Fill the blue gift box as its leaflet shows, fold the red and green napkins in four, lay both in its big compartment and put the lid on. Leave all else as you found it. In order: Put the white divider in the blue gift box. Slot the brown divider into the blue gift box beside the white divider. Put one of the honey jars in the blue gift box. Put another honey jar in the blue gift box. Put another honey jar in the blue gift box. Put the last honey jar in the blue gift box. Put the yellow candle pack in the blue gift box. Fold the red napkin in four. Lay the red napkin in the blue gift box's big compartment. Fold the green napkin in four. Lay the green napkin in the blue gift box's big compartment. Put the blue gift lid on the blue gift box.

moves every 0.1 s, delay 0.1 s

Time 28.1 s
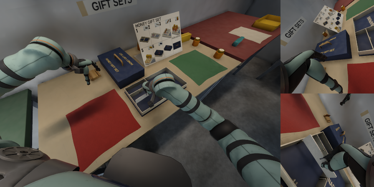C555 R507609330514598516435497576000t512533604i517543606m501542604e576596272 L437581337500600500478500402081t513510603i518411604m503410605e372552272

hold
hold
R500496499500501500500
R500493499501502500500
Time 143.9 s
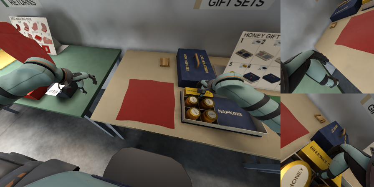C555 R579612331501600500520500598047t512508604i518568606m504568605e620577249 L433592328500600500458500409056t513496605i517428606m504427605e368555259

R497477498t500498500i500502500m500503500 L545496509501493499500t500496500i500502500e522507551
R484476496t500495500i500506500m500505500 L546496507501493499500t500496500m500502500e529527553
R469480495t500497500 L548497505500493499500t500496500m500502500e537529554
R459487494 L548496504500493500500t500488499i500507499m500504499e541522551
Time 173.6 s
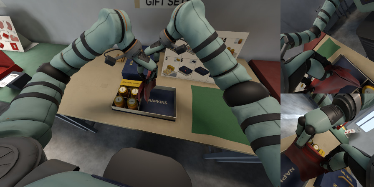C555 R508570338500600500402500521000t518531604i517543605m502539605e575561289 L504570316499600500402499521001t510471604i521460605m504455605e418557314

hold
hold
hold
hold
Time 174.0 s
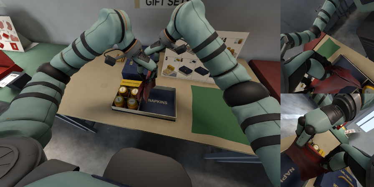C555 R508570338500600500402500521000t518531604i517543605m502539605e575561289 L504570316499600500402499521001t510471604i521460605m504455605e418557314

hold
hold
hold
hold
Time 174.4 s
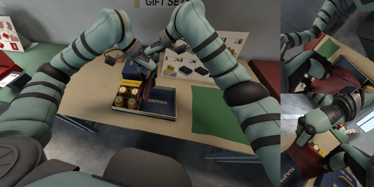C555 R508570338500600500402500521000t518531604i517543605m502539605e575561289 L504570316499600500402499521001t510471604i521460605m504455605e418557314

hold
hold
hold
hold
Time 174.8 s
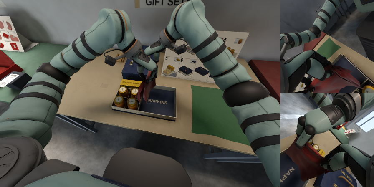C555 R508570338500600500402500521000t518531604i517543605m502539605e575561289 L504570316499600500402499521001t510471604i521460605m504455605e418557314

hold
hold
hold
hold
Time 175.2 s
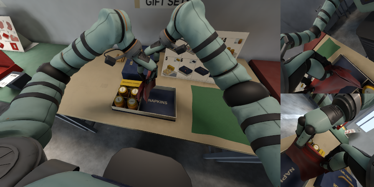C555 R508570338500600500402500521000t518531604i517543605m502539605e575561289 L504570316499600500402499521001t510471604i521460605m504455605e418557314

hold
hold
R509505497 L509506497
R516513495 L516514495
R519521494 L519522494
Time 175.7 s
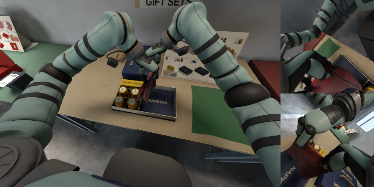C555 R512573337500600500402500521000t518531604i517543605m502539605e578564288 L507573316499600500402500521001t510471604i521460605m504455605e420559315

R516526495500499501500 L516527495501499500500
R503530498 L503531498
R491531501 L491532501
R491529501 L491530501
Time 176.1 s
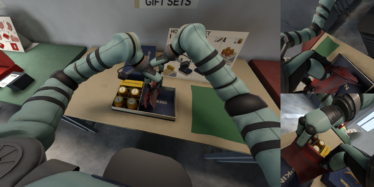C555 R514584336499600500402499520000t518531604i517543605m502539605e580571285 L509584315499600500402499520001t510471604i521460605m504455605e421566314

R501525498 L500527499e501525492
R517523495 L517524495
R530523493e515520484 L530524493
R534524492 L534525492
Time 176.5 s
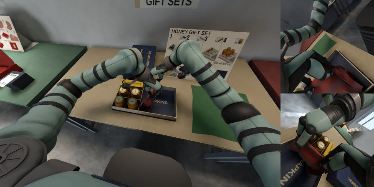C555 R517596335500600500402500520000t518531604i517543605m502539605e582579281 L513595314500600500402500520001t510471604i521460605m504455605e422575310

R532525492 L532527492
R529526493 L528528493
R526526494 L526528494
R523524495 L523527494
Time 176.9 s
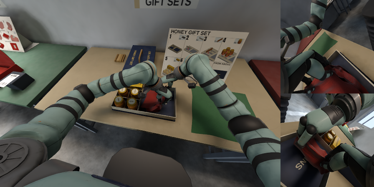C555 R530608333499600500402499520000t518531604i517543605m502539605e589587273 L526608311499600500402499520001t510471604i521460605m504455605e433583309

R521522495 L521524494
R517519496 L518521495
R512515497 L513517496e513514491
R506508498 L507510497
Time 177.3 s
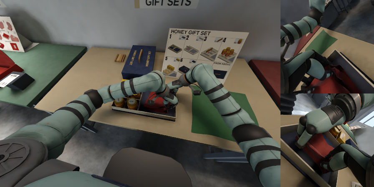C555 R539619331499600500402499520000t518531604i517543605m502539605e593593266 L535618310499600500402499520001t510471604i521460605m504455605e443590306

R502501499
hold
Lm500506497
hold
R499498499t497513495i500493497m501499498 L499500499t504487496i496505498m500502498
R498498499t496501499i501505500m501509500 L498500499t503498500i497494501m500494500
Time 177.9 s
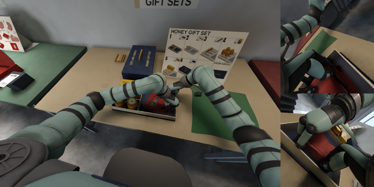C555 R540619331499600500402499520000t518531604i517543605m502539605e593594265 L535619310499600500402499520001t510471604i521460605m504455605e443591305

R497497500t495492500i501512500m501514500 L498500500t503506501i499486501m500489501
R497497500t495490500i501513500m501513500 L498499500t503508501i499488499m500491500
R498497500t496489500i501511500m501511500 L498499499t502509501i499486499m500488501
R499495499t499495500i500505500 L499497499t501504500i499493500m499489501
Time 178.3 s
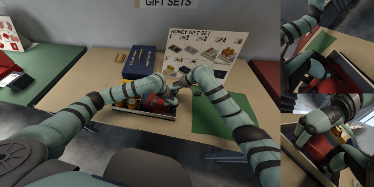C555 R539619331499600500402500520013t514526604i517552605m503551605e593593266 L535619310500600500402499520012t512474604i518449605m504450604e443591305

R499488499t500499500i500501500m500503500 L501489499t500501500i500497501m499489502
R500481499e500494505 L501481499m499490502
R500478499 L501478499
R500479498 L500480499i500501500m500501500
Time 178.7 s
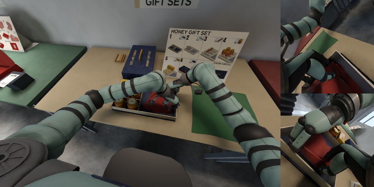C555 R539615331499600500402499520023t513522604i518557605m503557605e593592267 L534615310500600500402500520025t513478604i518442606m503440605e443588307

R499486499 L499487500m501505500
R499495499
hold
hold
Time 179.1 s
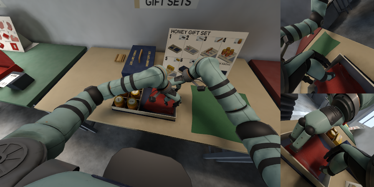C555 R539609331499600500402500520022t513522604i518557605m503557605e594589268 L534609310499600500402499520023t513478605i518443606m504442606e443585309

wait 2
R499499499
R498499500
L499499499
hold
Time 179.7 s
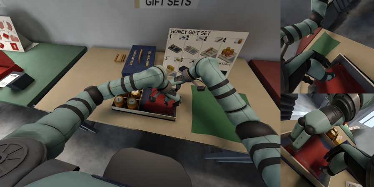C555 R539609331499600500402499520022t513522604i518557605m503557605e594589268 L534609310499600500402499520023t513478605i518443606m504443606e443585309

hold
R503498497501503500500t500497500i500503500m500503500 Lt500503500i500497500m500498500
R506498496501507500500t500491500i500508500m500509500 Lt500508500i500492500m500492500
R509498495500510500500t500489500i500511500m500511500 Lt500511500i500489500m500489500
R510498494500513500500i500508500
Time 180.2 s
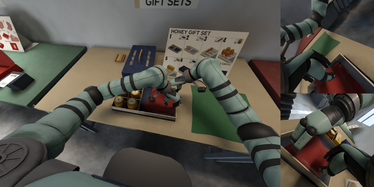C555 R540609331499600500403499525028t513519604i518560605m503560605e596590267 L534610310499600500402499520028t513481605i518440606m504440606e443585309

R511499493500514500500
R512498493500514500500
R513498493500515500500 L499498499
R513498493500515500500
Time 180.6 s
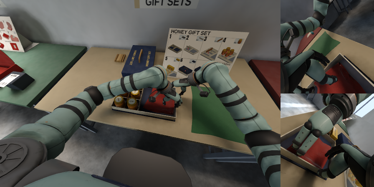C555 R545609328499600501410499544044t513511604i518568605m503568605e601591261 L534610310499600500402499520045t513489605i518432606m504432606e443585309

R512498493500515500500e507504487 L498498501500496500500
R512498493500515499500e506505488 L497499503500492500500
R512498493500514499500 L496499504500487499500
R512498493500514500500 L495498506500484499500
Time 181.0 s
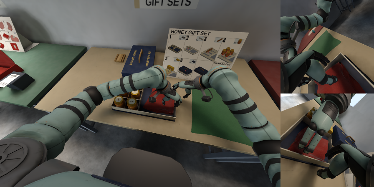C555 R551609325500600501423499564044t513511604i518568605m503568605e605593255 L534609311499600500401499514045t513489605i518432606m504432606e442585309

R512498493500515500500 L495498506500483500500
R512498493500515500500 L495499506500482500500
R512498493500515500500 L495498506500482500500
R512498493500514500500 L495498506500482500500
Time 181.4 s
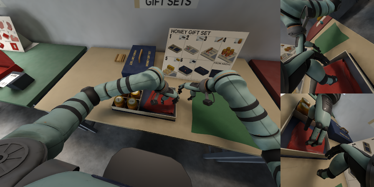C555 R557609323500600501439499580045t513511604i518568605m503568605e609593249 L532609313500600500401500488045t513489605i518432606m504432606e439586308

R512498493500514500500 L495498507500482500500e499504497
R512498493500515500500 L495498507500483500500
R512498493500515500500 L495498506501483500500
R512498493499515499500e503502492 L495499506501482500500
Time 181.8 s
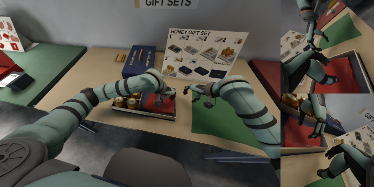C555 R562609320499600501459499591045t513511604i518568605m503568605e612593244 L530609317500600499407500462045t513489605i518432606m504432606e438587308

R512498493499515499500 L495499507500482500500
R512498493500514500500 L495498507500482500500
R512498493500514500500 L495498506500482500500
R512498493500515500500 L496498506500483500500
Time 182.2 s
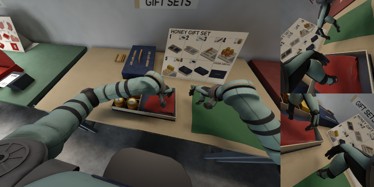C555 R568608317500600500480500598045t513511604i518568605m503568605e614593240 L528609320500600500421500438045t513489605i518432606m504432606e439587308

R512498493500515499500 L496498506501483500500
R512498493500514499500 L495498506500482500500
R512498493500514500500 L494498507500482500500
R512499493500515500500 L495498507500482500500
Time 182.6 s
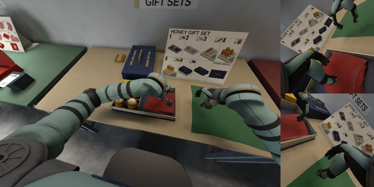C555 R574608315500600501503499600045t513511604i518568605m503568605e615592237 L526609323500600500441500419045t513489605i518432606m504432606e441588308

R511503493500515500500 L496498506500483500500
R510507494500513499500 L495498505501484500500
R506511496500508499500e495509494 L496498504501487500500
R502513498500504500500 L497498503500491500500
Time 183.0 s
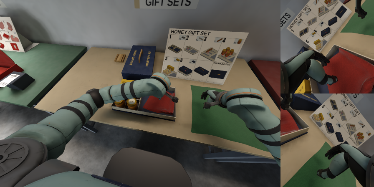C555 R579610312500600501524499597045t513511604i518568605m503568605e616593234 L525609327501600500464500407045t513489605i518432606m504432606e444588307

R500508499 L498498502500495500500
hold
R499499499 L499499499
hold
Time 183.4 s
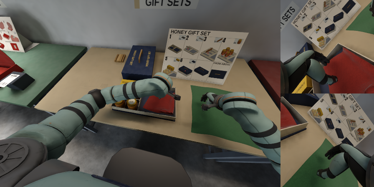C555 R580614312500600500528500596045t513511604i518568605m503568605e615596232 L524609328500600500472500404045t513489605i518432606m504432606e446588307

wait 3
R498498500
hold
R499498499
hold
R499498499
B500497500
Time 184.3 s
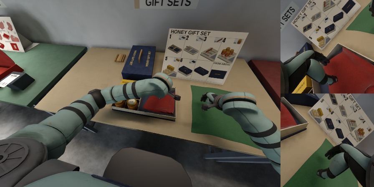C555 R580614312500600501528499596045t513511604i518568605m503568605e615596232 L524609328500600500472500404045t513489605i518432606m504432606e446588307

B500488500
B501475500
B501462500
B501451500
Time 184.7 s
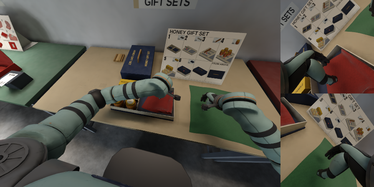C555 R581614312501600500528499596045t513511604i518568605m503568605e617595231 L525609328501600500472500404045t513489605i518432606m504432606e449588306

B501444500
L501498498 B502440500
B502439499
B501441499
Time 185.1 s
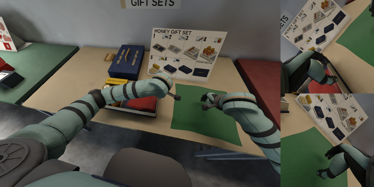C555 R580614312500600501528499596045t513511604i518568605m503568605e614596232 L524609328500600500472500404045t513489605i518432606m504432606e446588307

B501446500
B501454500
B501464500
B501477500
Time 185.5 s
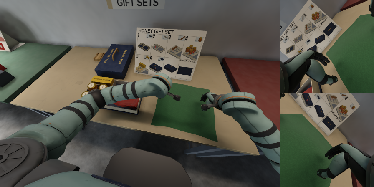C554 R579615312500600501528499596045t513511604i518568605m503568605e614596232 L523609328500600500472500404045t513489605i518432606m504432606e445589307

B500490500
hold
hold
hold
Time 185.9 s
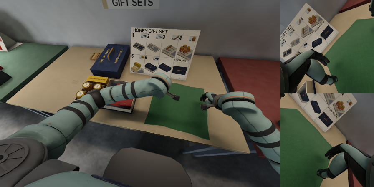C555 R579614312500600500528500596045t513511604i518568605m503568605e614596233 L523609328500600500472500404045t513489605i518432606m504432606e444589307

hold
hold
hold
hold
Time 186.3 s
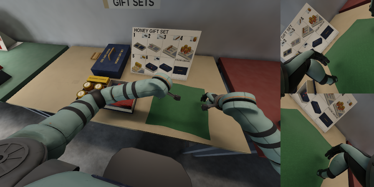C555 R580614312500600500528500596045t513511604i518568605m503568605e614596232 L524609328500600500472500404045t513489605i518432606m504432606e446588307

hold
L500504499
L501510499
L501511499
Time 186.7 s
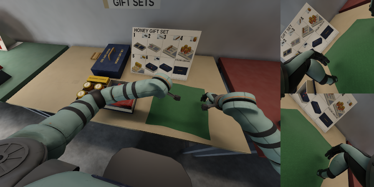C555 R580614312500600501528499596045t513511604i518568605m503568605e615596232 L524610328501600500472500404045t513489605i518432606m504432606e446589307

L501510499
L500505499
hold
hold
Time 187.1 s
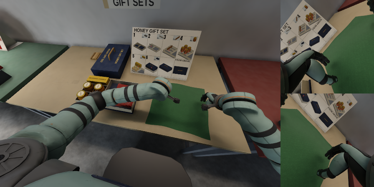C555 R580614312500600500528500596045t513511604i518568605m503568605e615596232 L525614328500600500472500404045t513489605i518432606m504432606e446590305

R500508498 L499508498
R500518497 L498518498500500501500
R500520497 L498520498
R499517498500501500500 L499517499
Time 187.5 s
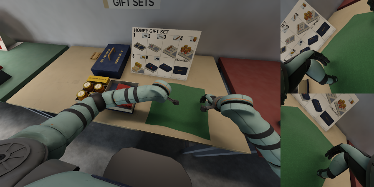C555 R580619311500600500528500596045t513511604i518568605m503568605e614597230 L525619327500600500472500404045t513489605i518432606m504432606e445592304

R499512499 L499513499
R499508499 L499508499
R499503499 L499503499
hold
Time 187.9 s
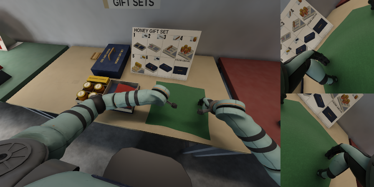C555 R580625311500600501529499596045t512511604i518568605m503568605e613599227 L525625328500600500472500404045t513489605i518432605m504432605e444594303

hold
Rt500503500i500497500m500498500 Lt500496500i500503500m500503500
R499502500t500505500i500495500m500495500 Lt500494500i500505500m500505500
hold
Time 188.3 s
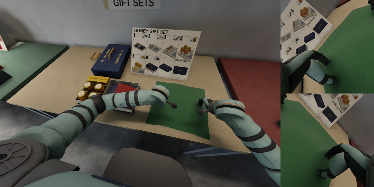C554 R580625311500600501529499596043t512511604i518567605m503568605e613600228 L525625328500600500472500404044t513488604i518432605m504432605e445594304

Ri500495500m500496500 L499503500t500495500i500505500m500505500
Rt501505500i500495500m500496500 L499503500t500495500i500505500m500505500
R500501500i500495500m500496500 Li500505500m500505500
R500502500i500495500m500496500 Lt500496500i500506500m500505500
